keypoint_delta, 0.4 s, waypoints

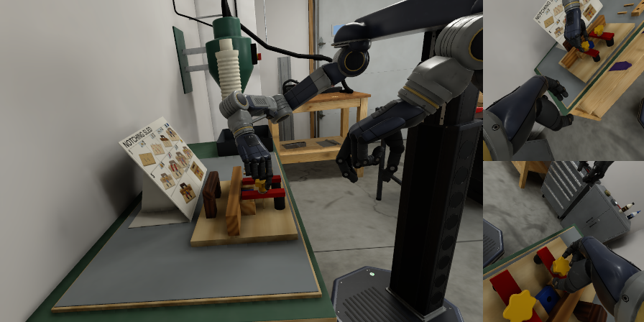R 26 298 654, 0 100 1, 40 1 -92, 31, tips 15 14 124, 15 78 125, 7 43 74, -10 40 66, -22 39 59. L 216 202 428, 0 100 0, 94 0 -34, 38, tips 15 -20 124, 24 -73 125, 7 -73 125, -10 -40 66, -21 -39 60. Base. Camera 417, -4 33 94, 99 11 0

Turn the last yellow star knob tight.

R501499500476501463520500533t500505500i500495500m500500500r500500499l500500500 L500500499504499500496499503t500500500i500500500r500500500l501500499 B500500500
